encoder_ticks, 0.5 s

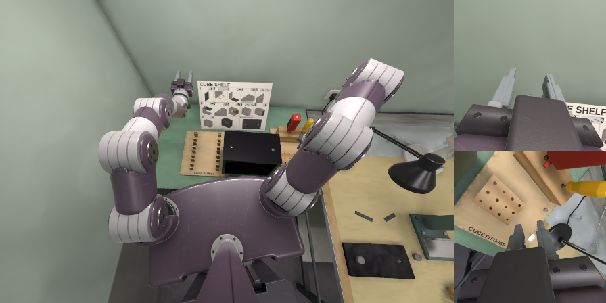R joints 48 34 37 110 -2 -23 -90, 309 -460 997, 26 -27 -93, 64 -67 37, 24. L joints -9 53 48 46 -4 -58 0, 728 69 1154, 98 -22 2, -22 -98 -5, 48. Torso joints 904. Base. Camera 3 -13 1757, 41 -7 -91, -18 -98 0
2595,2439,2466,3295,2024,1790,1025,24,1946,2651,2589,2576,2000,1388,2043,48,904,0,0,2048

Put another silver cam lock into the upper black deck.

2766,2723,2357,3035,2043,2075,1052,24,1947,2652,2588,2575,2000,1388,2043,48,904,0,0,2048
